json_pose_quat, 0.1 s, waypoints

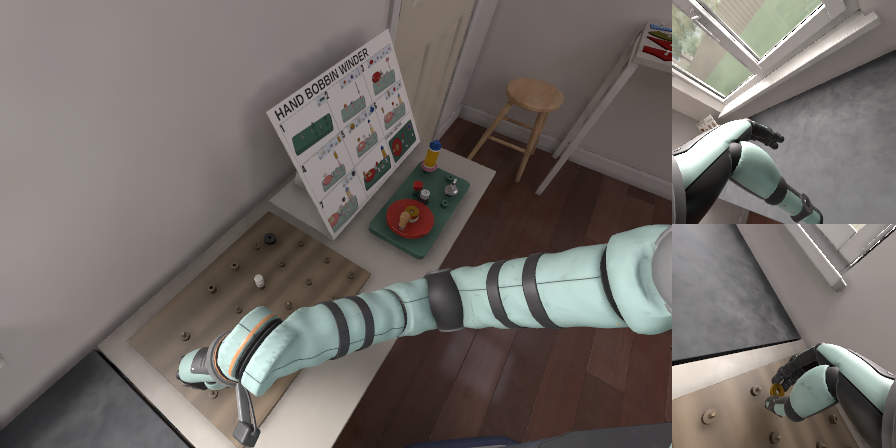R 562 -267 59, 1 0 -100, 97 -24 1, 14, tips 13 26 104, 20 52 106, 6 53 105. L 538 159 318, 0 0 -100, -100 0 0, 81, tips 13 10 103, 18 -89 104, 3 -90 105. Base. Camera 402 -136 612, -7 -60 -79, -100 8 3
{"right": {"position": [0.562, -0.267, 0.059], "rotation": [0.003, 0.789, 0.615, 0.002], "gripper": 0.014, "thumb": [0.013, 0.026, 0.104], "index": [0.020, 0.052, 0.106], "middle": [0.006, 0.053, 0.105]}, "left": {"position": [0.538, 0.159, 0.318], "rotation": [0.001, 0.707, -0.707, -0.002], "gripper": 0.081, "thumb": [0.013, 0.010, 0.103], "index": [0.018, -0.089, 0.104], "middle": [0.003, -0.090, 0.105]}, "base": [0.000, 0.000, 0.000]}

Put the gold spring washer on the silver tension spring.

{"right": {"position": [0.495, -0.320, 0.098], "rotation": [0.002, 0.763, 0.647, -0.001], "gripper": 0.001, "thumb": [0.014, 0.032, 0.103], "index": [0.019, 0.048, 0.105], "middle": [0.006, 0.051, 0.105]}, "left": {"position": [0.537, 0.159, 0.318], "rotation": [0.000, 0.707, -0.707, -0.001]}}
